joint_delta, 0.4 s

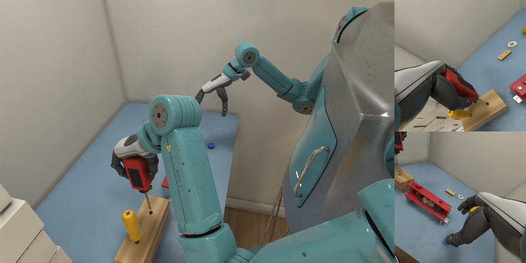R joints 7 26 3 129 40 -91 18, 403 -244 187, -7 25 -97, 99 12 -4, 70, tips 15 4 124, 24 90 126, 7 89 125. L joints 39 13 -36 115 8 -107 42, 488 113 233, 1 0 -100, -100 -7 -1, 36, tips 15 -18 124, 24 -70 125, 5 -69 125. Torso joints 372. Base. Camera 251 419 657, 23 -74 -63, -96 -29 0

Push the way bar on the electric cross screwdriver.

R529469569437665484508500t500500500i500500500m500500500 L710525337505672412718485t502469491i498519494m500518492 B500500500
